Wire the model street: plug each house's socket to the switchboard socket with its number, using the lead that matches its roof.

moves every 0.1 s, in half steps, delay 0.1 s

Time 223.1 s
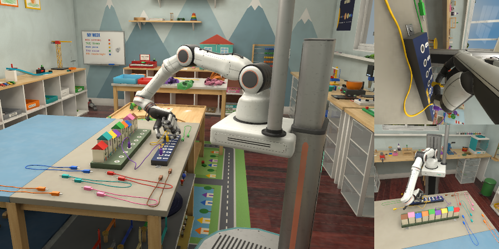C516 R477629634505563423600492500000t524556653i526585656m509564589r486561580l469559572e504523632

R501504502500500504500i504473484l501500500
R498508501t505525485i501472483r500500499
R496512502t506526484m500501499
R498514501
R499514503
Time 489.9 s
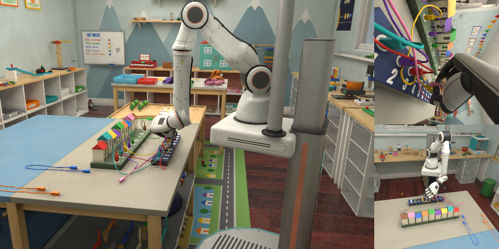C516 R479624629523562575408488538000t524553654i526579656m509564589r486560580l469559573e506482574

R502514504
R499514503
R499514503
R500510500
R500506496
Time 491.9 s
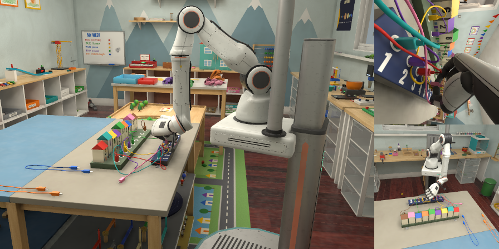C516 R479628629522562575408486538000t524553654i526579656m509564589r486560580l469559573e504486573

R498502514
R496502515
R498502514
R498502514
R498502514
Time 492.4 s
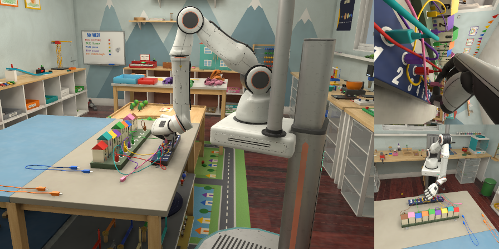C516 R479628632521562575408486538000t524553654i526579656m509564589r486560580l469559573e504486576

R497502512
R500502504
R500502496
R500502491
R500502491
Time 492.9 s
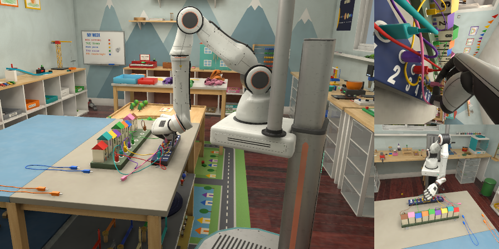C516 R478628633521562575408486537000t524553654i526579656m509564589r486560580l469559573e503486576

R500502491
R500500491
R501502493
R500504496
R500508500
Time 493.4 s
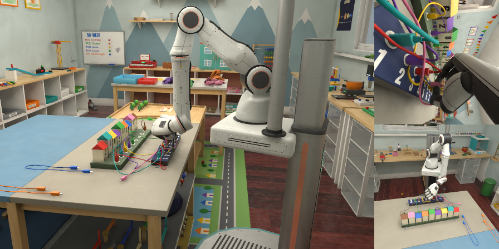C516 R479628630521562575408486537000t524553654i526579656m509564589r486560580l469559573e504486574

R500508500
R500508500
R501510502
R499502503
R500504500
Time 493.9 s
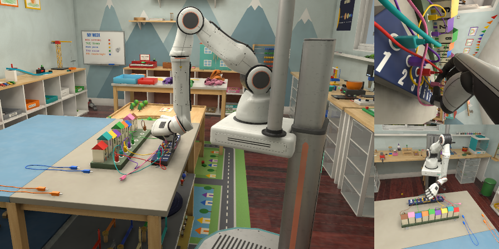C516 R479628629521562576408485537000t523553654i526580656m509564589r486560580l469559573e504486573

R501504502
hold
hold
hold
R501500502
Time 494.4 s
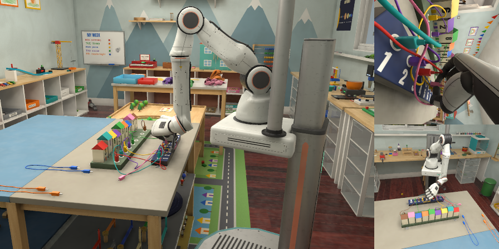C516 R479628629521562575408486537000t524553654i526579656m509564589r486560580l469559573e504486573

R501498502
R499498503
hold
hold
hold
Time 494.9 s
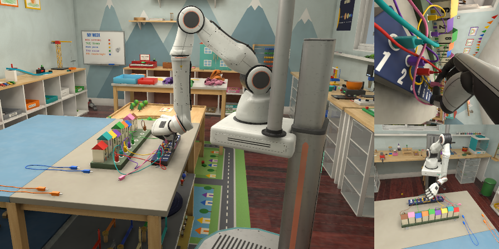C516 R479627629521562575408486537000t524553654i526579656m509564589r486560580l469559573e504485573

R498502505501500502500
R498500510500500504500
R499502512501500506500
R500504509
R501508506501500502500
R500508504
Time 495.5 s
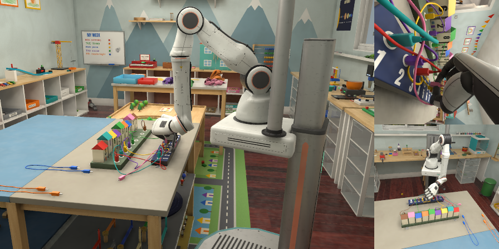C516 R479627631519562576409482537000t524553654i526579656m509564589r486560580l469559573e503487574

R500508500
R499508498
R499508498
R499502503
R502504504
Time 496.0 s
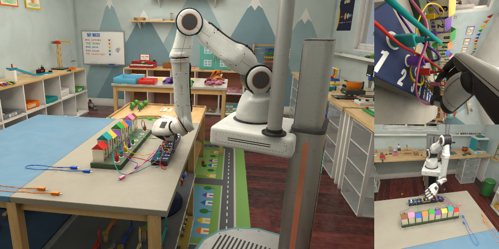C516 R479628630519562576409482537000t523553654i526580656m509564589r486560580l469559573e503487574

R502504504
hold
hold
hold
R502500504
R502496504
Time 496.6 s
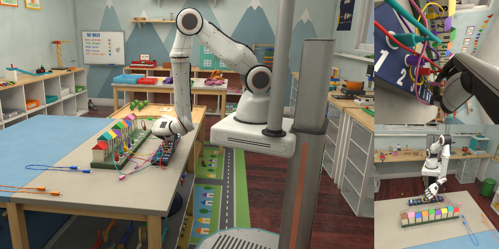C516 R479628630519562576409482537000t524553654i526579656m509564589r486560580l469559573e503487574

hold
hold
hold
R498502501
R498502496499500498500
R498502495
